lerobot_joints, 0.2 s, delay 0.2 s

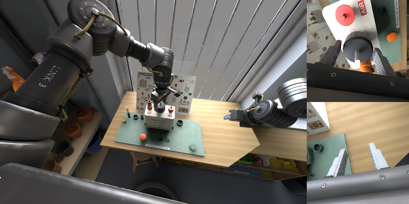R joints 113 51 -120 132 -64 -28 -15, 507 -321 233, 51 1 -86, 2 -100 0, 48. L joints 114 -1 -129 89 -51 25 -122, 544 48 212, 0 0 -100, -85 52 0, 68. Torso joints 791. Base. Camera 129 14 687, 67 12 -73, 18 -98 0
{"right_j1.pos": 112.6, "right_j2.pos": 51.5, "right_j3.pos": -120.3, "right_j4.pos": 132.2, "right_j5.pos": -63.9, "right_j6.pos": -27.8, "right_j7.pos": -15.3, "right_grip.pos": 43, "left_j1.pos": 113.7, "left_j2.pos": -1.2, "left_j3.pos": -128.8, "left_j4.pos": 88.6, "left_j5.pos": -51.4, "left_j6.pos": 24.7, "left_j7.pos": -121.6, "left_grip.pos": 62, "t1.pos": 790.9, "forward.pos": 0.0, "left.pos": 0.0, "turn_left.pos": 0.0}

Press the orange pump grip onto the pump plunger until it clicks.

{"right_j1.pos": 112.7, "right_j2.pos": 51.5, "right_j3.pos": -120.3, "right_j4.pos": 132.3, "right_j5.pos": -64.0, "right_j6.pos": -27.8, "right_j7.pos": -15.2, "right_grip.pos": 43, "left_j1.pos": 117.2, "left_j2.pos": -0.4, "left_j3.pos": -127.1, "left_j4.pos": 89.0, "left_j5.pos": -53.1, "left_j6.pos": 28.1, "left_j7.pos": -121.0, "left_grip.pos": 55, "t1.pos": 791.0, "forward.pos": 0.0, "left.pos": 0.0, "turn_left.pos": 0.0}
